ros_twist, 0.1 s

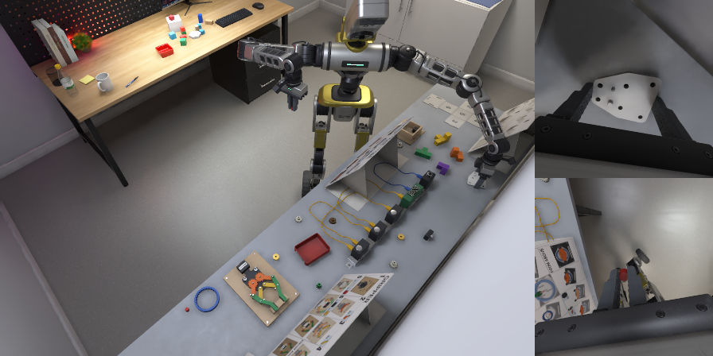R 372 -259 347, 0 0 -100, -52 -85 0, 12. L 418 598 14, 1 0 -100, 96 -29 0, 87. Base. Camera 1520 -179 1303, -62 -11 -78, -12 99 -5

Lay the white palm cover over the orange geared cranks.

right_twist: {linear: {x: 0.000, y: 0.000, z: 0.000}, angular: {x: 0.00, y: 0.00, z: 0.00}}
right_gripper: {position: 0.000}
left_twist: {linear: {x: 0.000, y: 0.000, z: 0.000}, angular: {x: 0.00, y: 0.00, z: -0.05}}
left_gripper: {position: 0.077}
cmd_vel: {linear: {x: 0.000, y: 0.000}, angular: {z: 0.00}}
